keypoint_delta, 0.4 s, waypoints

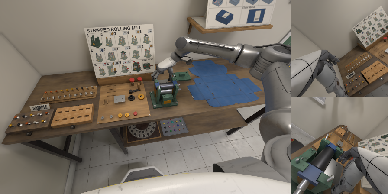R 109 498 531, 1 100 -4, -99 1 -15, 80, tips 11 2 134, 26 98 135, 7 99 135, -11 43 70. L -569 158 219, 0 100 0, 16 0 -99, 104, tips 9 10 133, 25 -112 135, 6 -113 135, -11 -113 131. Base. Head -9 51. Camera 603, 0 78 62, 100 0 0

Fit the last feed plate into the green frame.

R491455502496501499504501500t500500500i500500500m500500500r500500501 L500500500 B500500500
